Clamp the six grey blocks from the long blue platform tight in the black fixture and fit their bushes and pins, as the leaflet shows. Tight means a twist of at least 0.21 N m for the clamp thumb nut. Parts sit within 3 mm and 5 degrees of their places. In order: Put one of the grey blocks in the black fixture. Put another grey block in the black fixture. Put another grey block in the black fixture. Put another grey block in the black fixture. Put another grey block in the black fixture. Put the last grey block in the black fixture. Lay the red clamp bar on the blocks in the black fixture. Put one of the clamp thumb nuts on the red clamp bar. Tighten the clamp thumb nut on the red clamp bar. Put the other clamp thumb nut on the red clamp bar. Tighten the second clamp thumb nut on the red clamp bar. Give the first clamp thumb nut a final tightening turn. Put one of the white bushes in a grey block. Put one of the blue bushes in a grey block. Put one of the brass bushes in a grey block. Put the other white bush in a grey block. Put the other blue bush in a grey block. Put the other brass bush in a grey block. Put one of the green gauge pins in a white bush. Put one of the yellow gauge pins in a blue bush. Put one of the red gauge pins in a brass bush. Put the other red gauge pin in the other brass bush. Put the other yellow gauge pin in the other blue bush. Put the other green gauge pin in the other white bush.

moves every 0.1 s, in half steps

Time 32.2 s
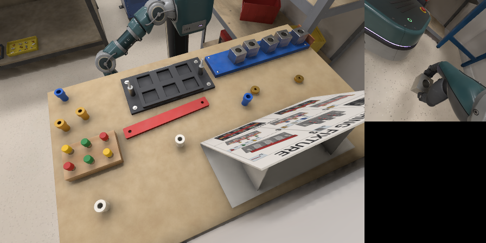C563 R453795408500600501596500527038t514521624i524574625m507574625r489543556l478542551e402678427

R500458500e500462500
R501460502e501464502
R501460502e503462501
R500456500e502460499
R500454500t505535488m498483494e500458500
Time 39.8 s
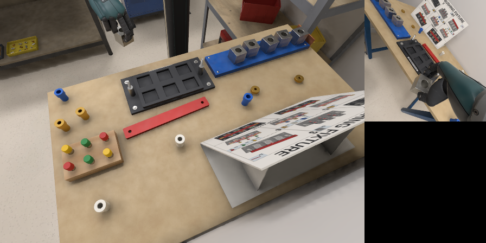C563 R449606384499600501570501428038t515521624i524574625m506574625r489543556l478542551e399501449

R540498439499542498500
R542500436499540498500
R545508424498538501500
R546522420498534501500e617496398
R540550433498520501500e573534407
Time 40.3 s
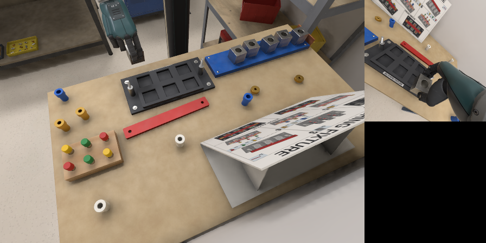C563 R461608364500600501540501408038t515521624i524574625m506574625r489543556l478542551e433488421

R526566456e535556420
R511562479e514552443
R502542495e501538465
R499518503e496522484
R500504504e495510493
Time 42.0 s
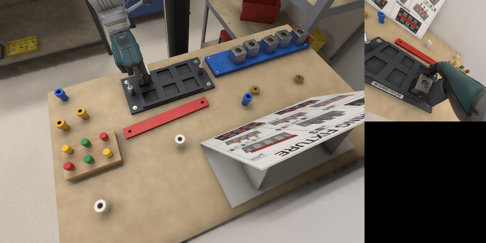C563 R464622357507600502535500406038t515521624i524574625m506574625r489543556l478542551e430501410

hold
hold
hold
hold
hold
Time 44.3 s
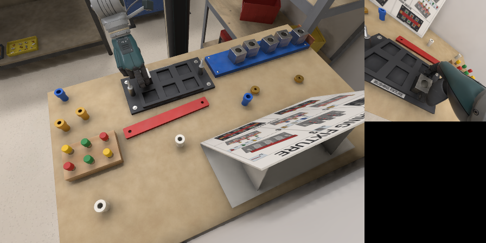C563 R464626357507600502536499407038t515521624i523574625m507574626r489543556l478542551e430505407

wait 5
Rt502530490i499484496
Rt501515497i500492499m499493498
Rt500499500i499500500m500500501
Ri499501500m500501500
Rt500499500i499502500m500502500
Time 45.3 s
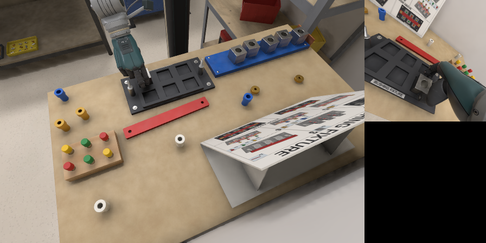C563 R464626357507600502536499407042t515518624i523576625m507576626r489543556l478542551e430504407

Rt500499500i500502500m500502500
Rt500498500i500503500m500503500
Rt500491500i500508500m500507500r500499502l500499501
Rt500493500i500506500m500505499r500498506l501498505
Rt500496500i501502500r500498504l500499504
Rm500500499r500498507l500499503
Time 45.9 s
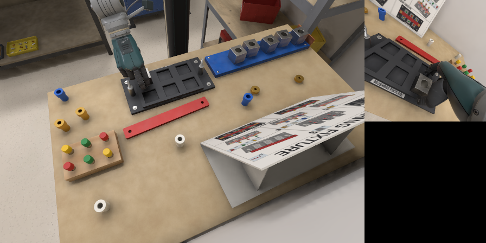C563 R464626357507600502536499407056t515511624i523583626m507582625r490541560l478540554e430504407

R501486504l501498503
R501466504r500499505l501498503
R505436507
R511410513l501500502
R524412523
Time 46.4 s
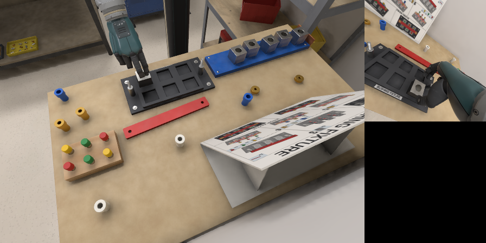C563 R465614358507600501536499407054t515512624i524581626m507582625r490540566l479538558e431495415

R537436533l500501501
R541458538499498498500l500501501e509468533
R528474528e488488524
R510490515
R502498506
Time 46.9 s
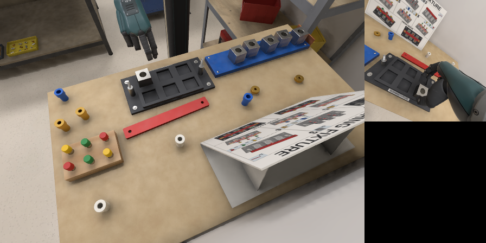C563 R472603365508600501537498407054t515512624i524581626m507582625r490540566l479539559e434486423

hold
hold
hold
hold
hold
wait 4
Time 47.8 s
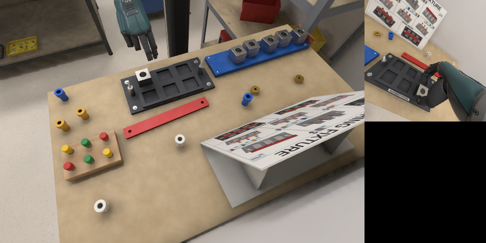C563 R472603365508600501537498407054t515512624i524581626m507582625r490540566l479539559e434486423

R501498502501500497500
R499496503501502497500
R493492503500504496500
R489490504502506493500
R485488506505506490500
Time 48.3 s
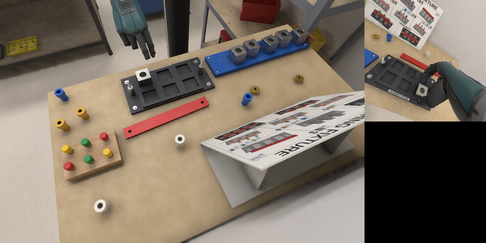C563 R470601365513599502534498406054t515512624i524581626m507582625r490540566l479539559e430487425

R482488509506508487500
R480488510505510485500
R481488512506510483500
R482490515507510480500
R484494519511510479500
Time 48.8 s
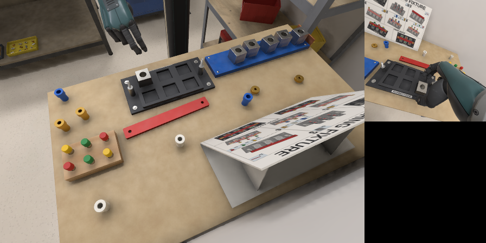C563 R466599368530595507525499403054t515512624i524581626m507582625r490540566l479539559e415492433

R487498520513508478500
R494502522514508475500e430558534
R501506525515508473500e426572536
R509512529516504474500e430580530
R521516531518500476500e438588522
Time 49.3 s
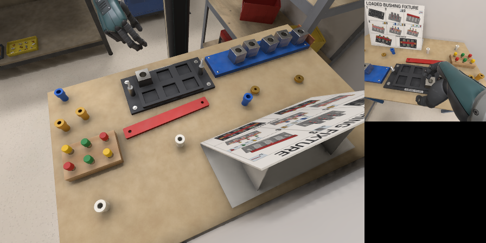C563 R466600375552584517520508402054t515512624i524581626m507582625r490540566l479539559e397507442

R533518530520498475500e446598515
R546520529520496475500e457604504
R557522529522492479500e465608494
R568522531521488481500e478610483
R578520529520484486500e490606469
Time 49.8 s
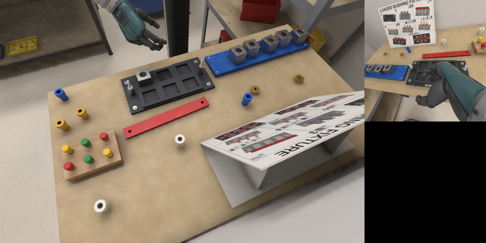C563 R480605383565566537530522407054t515512624i524581626m507582625r490540566l479539559e387535442

R586516528520480490500e503602454
R593512528515478494500
R597510528513478499500e529580437
R595506529509476505500e543566429
R595498527504476509500e555550422
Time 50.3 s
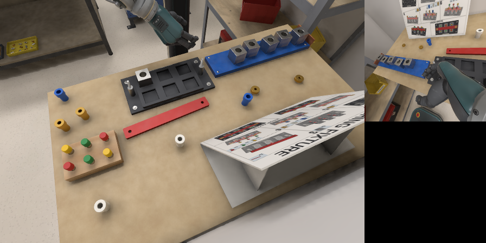C563 R502608390557560556547533418054t515512624i524581626m507582625r490540566l479539559e393559426

R591496524500478515500e560538423
R587494519495480519500e568524422
R582492517489482521500e574502421
R574488514484484524500e577490427
R568484508480486525500e579478432
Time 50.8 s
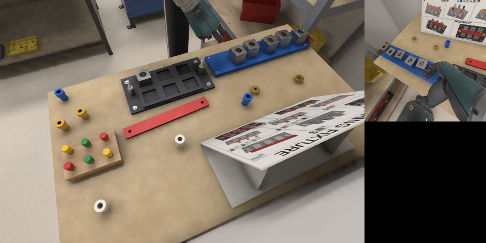C563 R526607395532573560555537425054t515512624i524581626m507582625r490540566l479539559e413563404

R561482502476490527500e579466439
R555480498473494524500e576460448
R549476494470498522500e571452457
R543474489468500521500e572444463
R538470487467502519500e571446472
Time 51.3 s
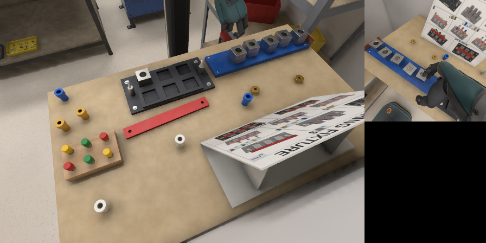C563 R538602392512592538551528418054t515512624i524581626m507582625r490540566l479539559e435551391

R534470487468502517500e561444480
R531470486468504512500e555444487
R527470487469504510500e548452492
R523470489473504508500e543454496
R517474489475504508500e540460499
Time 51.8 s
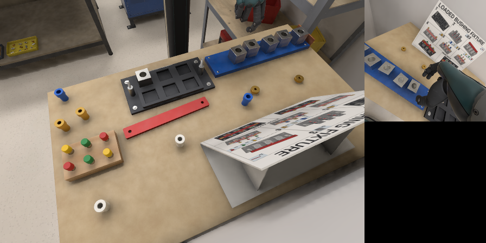C563 R545594387503599512545509411054t515512624i524581626m507582625r490540566l479539559e450537387

R516476492479504506500e532466500
R513480495484502504500e524476501
R507486497488502503500e513484501
R504490499e507492502
hold
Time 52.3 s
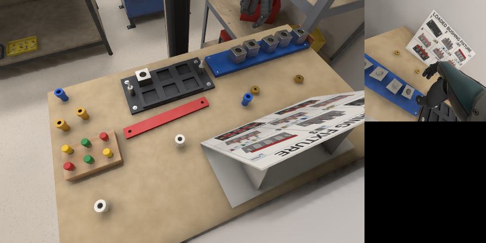C563 R547590384500600501544501410054t515512624i524581626m507582625r490540566l479539559e455531388

R503498501498500501500
hold
R501500504
hold
R501512504
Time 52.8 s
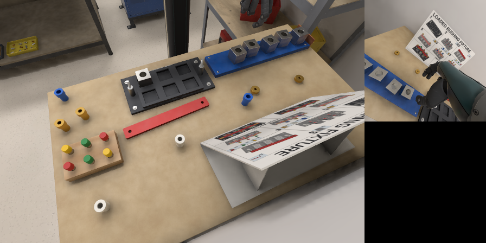C563 R547590384500600500543500410054t515512624i524581626m507582625r490540566l479539559e456530388

R501528502
R501550502
R500570504
R500576504e503540492
R500574504e509538494
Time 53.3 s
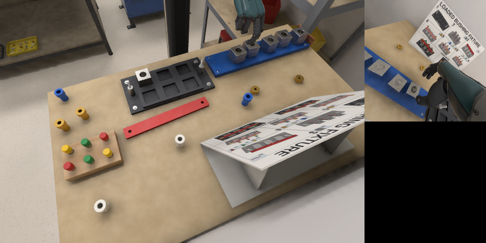C563 R547606384500600500543500410054t515512624i524581626m507582625r490540566l479539559e457539386

R501558504e502532495
R501540504502500499500e501524497
R501522502e502512499
hold
hold
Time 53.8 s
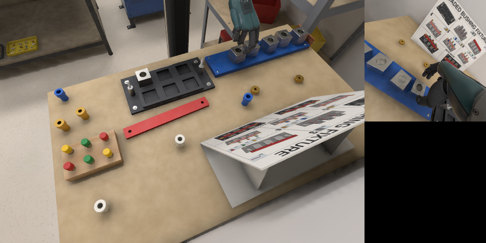C563 R547614384500600501543501410054t515512624i524581626m507582625r490540566l479539559e458544385

hold
R499512503
R497526503
R497538503
R501540502
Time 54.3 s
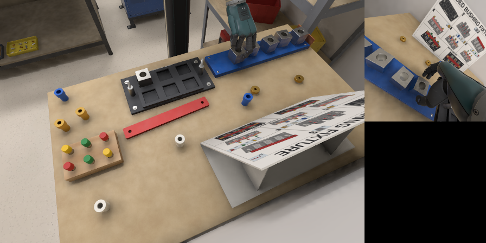C563 R546619384500600501543501410054t515512624i524581626m507582625r490540566l479539559e458547385

R501532502498500501500
R501520502
R501510504
hold
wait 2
Rt500506500i500494500m500495500
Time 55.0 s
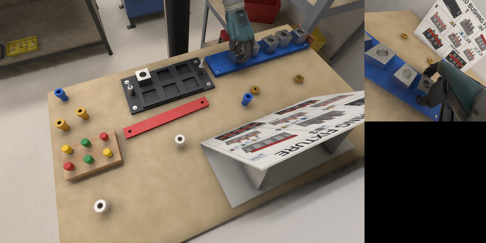C563 R546625384500600500543501410054t515512624i524581626m507582625r490540566l479539559e459550385

Rt500511500i500489500m500489500
Rt500512500i500489500m500488500
Rt500509499i499496499m499497499r500500499l500500499
Rt502522495i498492498m499493497r500500497l500500498
Rt503537487i498484495m499486494l501500497
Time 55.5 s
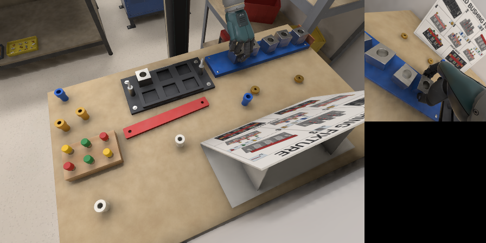C563 R546625384500600500543501410040t515520625i524574625m506575625r490540565l478539559e459550385

R499488503t504538486i498481495m500483494r500500497
R498468501t504540485i498476494m500479493r500500497l501501497
R488444498e477460502
R469424493500502500500r500500497l500500498e458450508
R445426485t504539484i498478493r500501497l500500498e433456516
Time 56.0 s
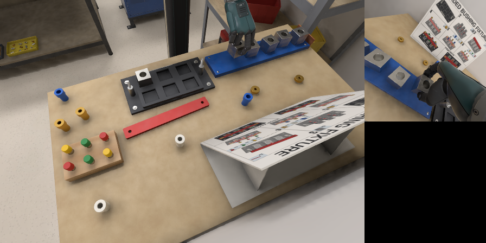C563 R543614383500600500543500410037t515521625i524573626m507574625r490540561l479540555e454543386

R423446479500502500500t503536487i498480495m498482494l500501498e410474522
R409470476500502500500t503533489i498482495m498484495r500501497l500501498e396488530
R404488473500504500500t503531490i498484496m499485495r500501498l500501498e392498538
R403496472t503529491i498485496m500486496r500501498e394506546
R403498472500502500500t503528492m500487496r500501499l500501499e401510554
